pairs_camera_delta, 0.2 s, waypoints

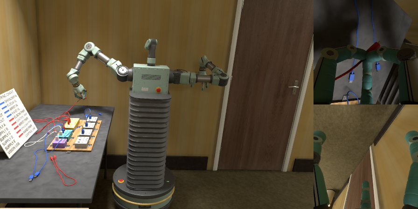R 394 -157 2271, -7 96 27, -9 -28 96, 142, tips 0 -82 147, 71 41 147, -71 41 147. L -638 -52 2184, 18 72 67, 44 -67 60, 2, tips 0 10 129, 9 -2 133, -8 -1 133. Base. Camera 719, 7 -96 -27

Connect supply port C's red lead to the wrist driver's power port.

R: position x=+0 y=+0 z=+0 | L: position x=+3 y=-33 z=-10 rotation rx=+0.0 ry=+0.1 rz=-0.2 grip=-2 thumb thumb_x=+0 thumb_y=-2 thumb_z=-1 index index_x=-12 index_y=+3 index_z=-8 middle middle_x=+12 middle_y=+4 middle_z=-8 | base forward=+0 left=+0 turn_left=+0.0
